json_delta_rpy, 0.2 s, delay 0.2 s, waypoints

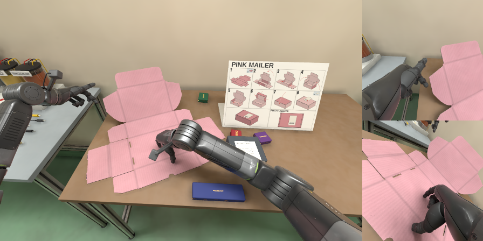R 450 62 17, 1 1 -100, 79 62 1, 52, tips 14 2 124, 15 94 125, 6 44 74, -10 40 66, -22 39 60. L 615 372 139, 21 -56 -80, -95 -32 -3, 0, tips 65 -96 80, 23 -53 125, 5 -67 102, -9 -33 67, -22 -33 62. Base. Head 0 42. Camera 91 2 542, 72 0 -69, 0 -100 0

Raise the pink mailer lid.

{"right": {"position": {"x": -45.0, "y": 25.0, "z": 0.0}, "rotation": {"roll": -0.1, "pitch": -0.3, "yaw": -2.5}, "grip": 0.57, "thumb": {"thumb_x": 4.2, "thumb_y": -2.8, "thumb_z": 0.1}, "index": {"index_x": -0.1, "index_y": -1.2, "index_z": 0.0}, "middle": {"middle_x": -0.1, "middle_y": -0.2, "middle_z": 0.6}, "ring": {"ring_x": 0.1, "ring_y": 0.3, "ring_z": 0.3}, "little": {"little_x": 0.2, "little_y": 0.0, "little_z": 0.1}}, "left": {"position": {"x": -10.0, "y": 10.0, "z": -20.0}, "rotation": {"roll": -16.6, "pitch": 3.7, "yaw": -5.8}, "thumb": {"thumb_x": -0.8, "thumb_y": -0.1, "thumb_z": 0.0}, "index": {"index_x": -0.2, "index_y": 0.2, "index_z": -0.3}, "middle": {"middle_x": -0.7, "middle_y": -0.6, "middle_z": 0.1}, "ring": {"ring_x": 0.0, "ring_y": 0.0, "ring_z": -0.1}, "little": {"little_x": -0.9, "little_y": -0.5, "little_z": 1.0}}, "base": {"forward": 0.0, "left": -0.3, "turn_left": 0.0}, "head": {"pan": 0.7, "tilt": -0.3}}
